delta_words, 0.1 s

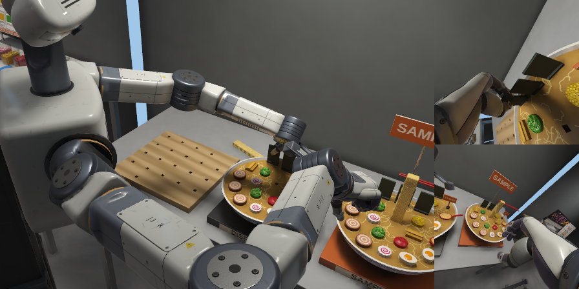R 308 577 614, 18 98 11, 85 -21 49, 35, tips 15 22 125, 24 72 125, 7 71 125, -10 40 66, -22 39 60. L 221 738 1061, -38 87 33, -55 7 -83, 0, tips 15 -39 124, 23 -53 126, 6 -54 125, -10 -43 56, -22 -42 51. Base. Camera 888, 2 56 83, 100 -3 0

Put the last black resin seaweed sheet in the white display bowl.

R right 0 open 1t500500500i500499500m500500500r500500500l500500500 L down 4 tipaway 0t501480492i498511495m500509495r500500500l500500500 B500500500
